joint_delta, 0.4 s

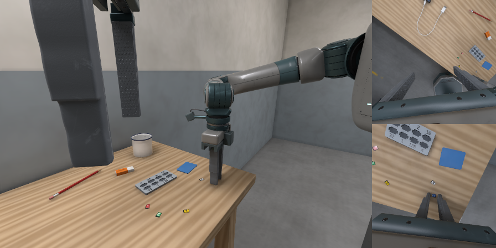R joints 73 35 -84 115 -104 92 -66, 524 -137 16, 0 0 -100, -57 -82 0, 24. L joints 105 24 -88 69 -80 102 -134, 718 167 291, 0 0 -100, 0 -100 0, 128. Torso joints 661. Camera 666 353 338, -10 -96 -27, -99 10 -1

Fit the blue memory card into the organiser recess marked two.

R494500497498493495498500 L500500500500500500500500
